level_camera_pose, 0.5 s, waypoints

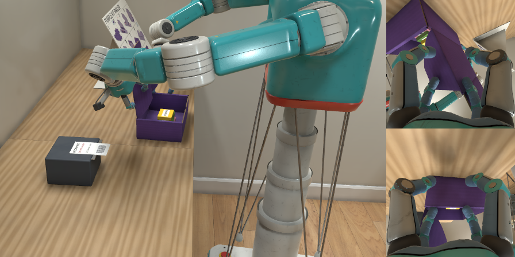R -75 573 1417, 6 86 -51, 75 -38 -55, 63, tips 0 -37 123, 38 0 123, 0 39 123, -42 0 124. L -152 482 1177, 20 62 75, -95 30 1, 62, tips 0 38 123, 38 0 124, 0 -38 123, -38 0 123. Base. Camera 1433, 3 45 89, 100 -6 0
R481643604506586449575462445063t500500500i500500500m500500500r500500500 L462620544520562575405530501062t500500500i500500500m500500500r500500500 B500500500

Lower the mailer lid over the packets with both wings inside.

R482646604505587451574464444058m500496501r513500498 L472623547501567574402487514062t500500501m500500499
